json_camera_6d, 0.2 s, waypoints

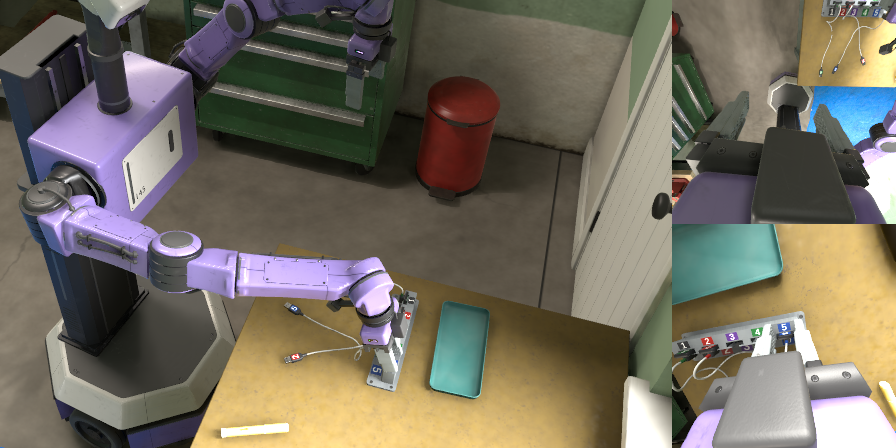R 106 255 1609, 25 73 63, -28 68 -68, 30. L 55 -259 1580, -6 68 73, -43 65 -63, 94. Camera 1407, 6 -68 -73
{"right": {"position": [0.106, 0.255, 1.609], "rotation": [0.927, 0.003, -0.374, -0.276, 0.679, -0.680], "gripper": 0.030}, "left": {"position": [0.055, -0.259, 1.580], "rotation": [0.902, 0.350, -0.252, -0.427, 0.648, -0.630], "gripper": 0.094}}

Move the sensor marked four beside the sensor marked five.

{"right": {"position": [0.107, 0.252, 1.605], "rotation": [0.927, 0.003, -0.374, -0.277, 0.679, -0.680], "gripper": 0.030}, "left": {"position": [0.055, -0.259, 1.580], "rotation": [0.902, 0.350, -0.252, -0.427, 0.648, -0.630], "gripper": 0.094}}
